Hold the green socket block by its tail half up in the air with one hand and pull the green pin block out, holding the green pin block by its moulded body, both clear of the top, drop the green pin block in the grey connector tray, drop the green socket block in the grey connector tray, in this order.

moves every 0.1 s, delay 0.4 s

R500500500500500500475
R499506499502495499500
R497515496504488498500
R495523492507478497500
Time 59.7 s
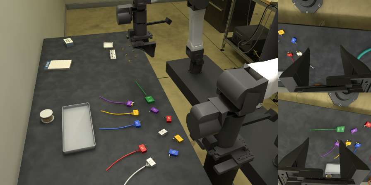C538 R513635500500600499533499406075 L561636355499600501530501405075

R493531486509466496500
R492537482511457495500
R489539479512451496500
R489536478512448497500
R490534478512447497500
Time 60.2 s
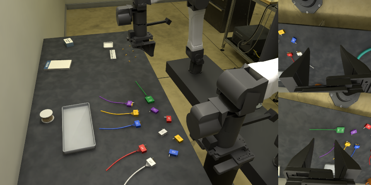C538 R513638498501600502543501409050 L561636355499600501530501404075

R491533477512446497500
R493532476513446497500
R494533474513446496500
R496534473513446496500
R498535471513446496500
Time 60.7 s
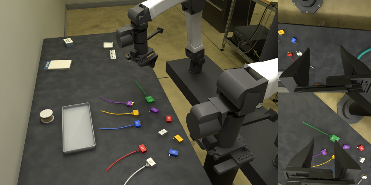C538 R512648489502599514582506443050 L561636355499600501530501405075

R499535469514447496500
R500536469514448497500
R500536469513451497500
R499538474512458498500
R498539481509468498500
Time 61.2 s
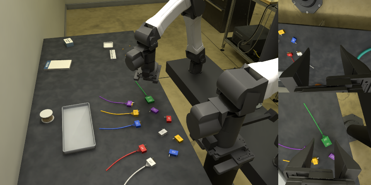C538 R513658480496597525600505496050 L561636355499600501530501405075

R495536488507478499500
R494531494504486500500
R494523497
hold
hold
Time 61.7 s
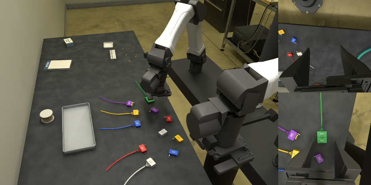C538 R515669471487594532592499538050 L561636355499600501530501405075

hold
R499507501
R502511501501499501500
R504516499501500502500
R505522498500500503500
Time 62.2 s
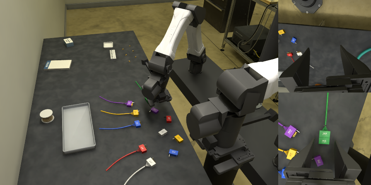C538 R513673470485594532590500544050 L561636355499600501530501405075

R505528497
R504530496499500504500
R502529496
R500525496498500503500
R499520496498500503500
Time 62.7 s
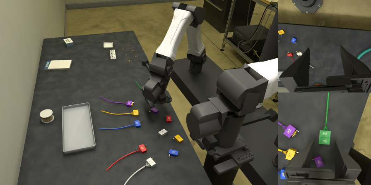C538 R514675470484594531590500544050 L561636355499600501530501404075

R499515497
hold
hold
hold
R502507502502500501460
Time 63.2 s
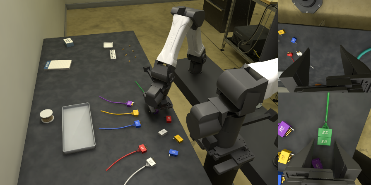C538 R515682469482594530590503544050 L561636355499600501530501405075

R502507502502500501460
R502507502502500501460
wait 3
R501506501501500500469
hold
R500504501 L498500501501500500460
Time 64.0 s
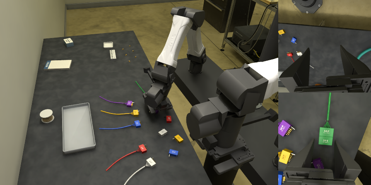C538 R515683468481594529590505544039 L561636355499600501530501405075

R499489498500499501500 L486500506504503502460
R496473492498498502500 L471499514509505504464
R490462479493492505500 L452498525515508508500
R484455464488485509500 L434497537520511511500
R482454452484478511500 L424497549525513513500
R482459447483472513500 L420497557528514514500
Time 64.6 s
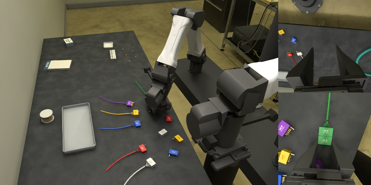C538 R515682468481594529590504544031 L561636356499600501529501404035

R484465445484469514500 L422497562531514514500
R484467444484468515500 L425498565532515514500
R487464444484468517500 L430498567533515513500
R488459444484469518500 L433497568534516512500
R489452441484469520500 L439496568534516512500
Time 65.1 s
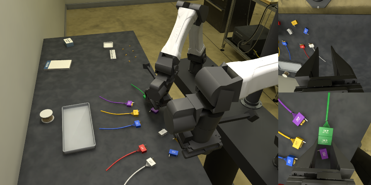C538 R512673461473595518584514553031 L543635364490598517520518404030

R489447440483470521500 L445495568534516511500
R493444442484471522500 L453495568534517510500
R496444446484473522500 L460495569534517508500
R499447453486476521500 L466497570533516506500
R501452459488480519500 L475501570530514503500
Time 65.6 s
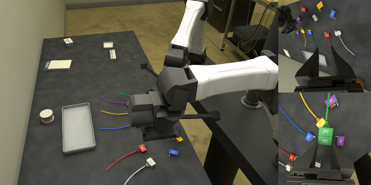C538 R510664445460591492561533572031 L520635382482586547501548412030

R500459467490484517500 L488503563524511500500
R500466475492488514500 L498500552518507499500
R499474484 L499496539
L499498526508501501500
L499496515
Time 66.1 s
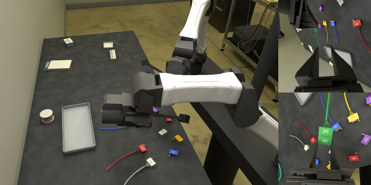C538 R509649427449578464529555578031 L504636404485564576481573435030

L497488509
hold
hold
L497488507500500506500
L495494512499501507500
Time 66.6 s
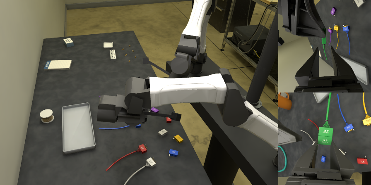C538 R509644422447573457519559578031 L504641416491556582482580443030

L493500520498502510500
L492504529498504513500
L491506534498504514500
L490508536
L489515531499501510500
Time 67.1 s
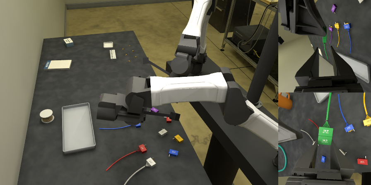C538 R509644422446573457518559578031 L503640416489555583479580444030

L489521525499499506500
L491522517499498503500
L492520512
L493514508499498501500
hold
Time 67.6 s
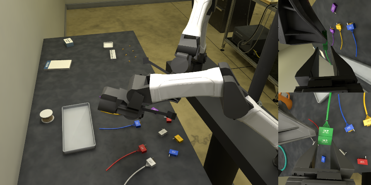C538 R509644422446573457518559578031 L502645426490555583471578444030

hold
hold
L501505504500501499500
L504501506502503499500
L504499507502504499500
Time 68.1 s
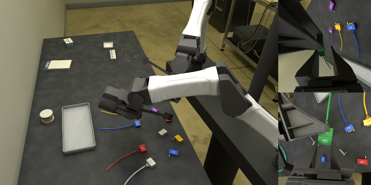C538 R509644422446573457518559578031 L500650430488555583469577444030

L504498507503504499500
hold
L503500506
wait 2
L503505504501502498470
hold
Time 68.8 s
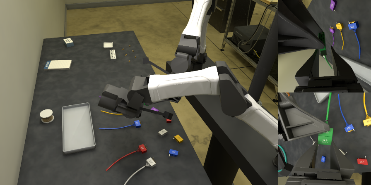C538 R509644422446573457518559578031 L500648431488554583468577445030

hold
hold
R502490498497499503500 L502504504501502499500
R510493492496496500500 L495501503501502503500
R520497486496492498500 L488498502501501507500
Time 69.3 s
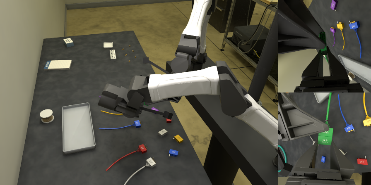C538 R509644422446573457518559578031 L500648431488554583468577446011

R531500479496488495500 L480494502502501512500
R541503473495484492500 L472491503502500517500
R550505470495481489500 L465488503502500521500
R558508467495478487500 L458485504502499525500
R563509465495476485500 L454483503502499527500
R567511464495474484500 L451482503502499529500
R568511464 L450481503502499530500
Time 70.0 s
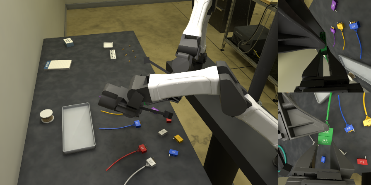C538 R510643422446572457517560578031 L500648431488554583467577445011

hold
hold
hold
hold
hold
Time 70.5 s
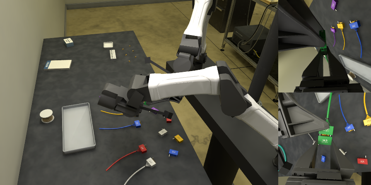C538 R518644417454574450512561579031 L495646431483552583460574445011

hold
R501499504
R493499506499503499500 L492506495498499503500
R474499510498513499500 L490516485495499504500
R453499516495525497500 L484526472491498507500
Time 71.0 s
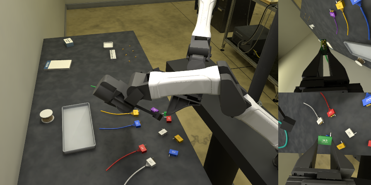C538 R527646411467576444508561579031 L489643432476548584450569447011

R434500521490536493500 L470533456487498516500
R422500524485545489500 L457539441483498524500
R419499526481550486500 L447542431479498530500
R421500529477552484500 L440540426476499535500
R425501530474552483500 L436534425473501539500
R428503532472552483500 L434528427470502542500
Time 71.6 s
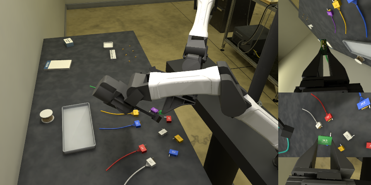C538 R521647415463576446518562576031 L488644429474549583448565445011

R430504533471552483500 L433524431467504543500
R431506533470552484500 L436526439465506543500
R433505533469551485500 L442530454462509540500
R434505533467551486500 L448532472460512539500
R436505535466550487500 L451529491458515538500
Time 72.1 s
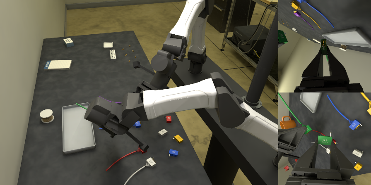C538 R493647426447573457563568538031 L472657405455556569434531432011

R437505538466550488500 L455525511457516538500
R439506542465550489500 L460521535456519537500
R440506545465549490500 L464515553456520537500
R441507548464549491500 L465503563458519538500
R443507550464548492500 L466497561463516536500
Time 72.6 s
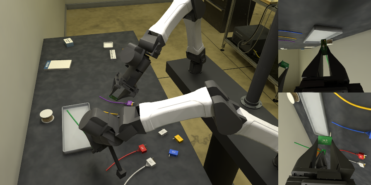C538 R471649440437570467577560479031 L456663392437557553426478436011

R445507552465547494500 L468501548470512531500
R450506551467544495500 L471510531477507523500
R458505546470539497500 L474518516483504515500
R465504538474533498500 L478521504489501508500
R473503526478525499500 L482521497
